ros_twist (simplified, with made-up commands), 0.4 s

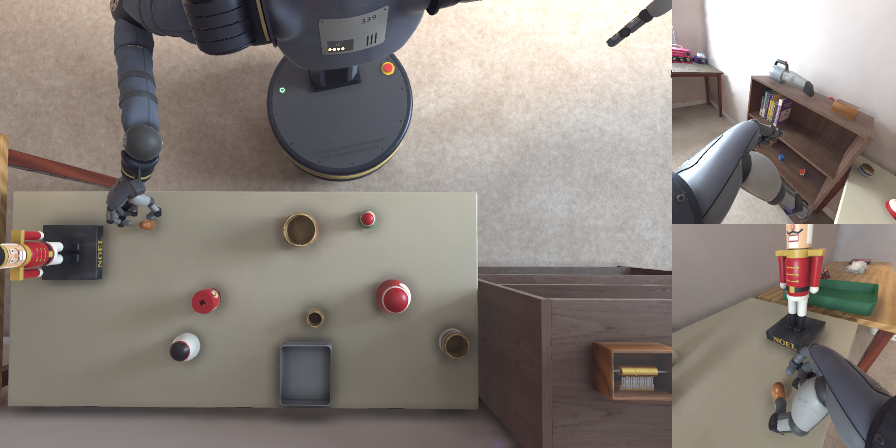R 356 -545 42, 62 5 -78, 8 -100 0, 22, tips 16 21 106, 17 72 108, 6 43 74, -10 40 66, -22 39 60. L 286 469 335, 62 -49 -61, -68 -73 -11, 96, tips 15 12 123, 21 -106 124, 4 -106 125, -13 -107 122, -28 -104 102. Base. Camera 483 -102 1088, -3 0 -100, 20 98 -1

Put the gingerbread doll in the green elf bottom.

right_twist: {linear: {x: 0.012, y: 0.002, z: -0.012}, angular: {x: 0.02, y: 0.01, z: 0.01}}
right_gripper: {position: 0.022}
right_thumb: {thumb_x: 0.000, thumb_y: 0.000, thumb_z: 0.000}
right_index: {index_x: 0.000, index_y: 0.000, index_z: 0.000}
right_middle: {middle_x: 0.000, middle_y: 0.000, middle_z: 0.000}
right_ring: {ring_x: 0.000, ring_y: 0.000, ring_z: 0.000}
right_little: {little_x: 0.000, little_y: 0.000, little_z: 0.000}
left_twist: {linear: {x: 0.000, y: 0.000, z: 0.000}, angular: {x: 0.00, y: 0.00, z: 0.00}}
left_gripper: {position: 0.096}
left_thumb: {thumb_x: 0.000, thumb_y: 0.000, thumb_z: 0.000}
left_index: {index_x: 0.000, index_y: 0.000, index_z: 0.000}
left_middle: {middle_x: 0.000, middle_y: 0.000, middle_z: 0.000}
left_ring: {ring_x: 0.000, ring_y: 0.000, ring_z: 0.000}
left_little: {little_x: 0.000, little_y: 0.000, little_z: 0.000}
cmd_vel: {linear: {x: 0.000, y: 0.000}, angular: {z: 0.000}}
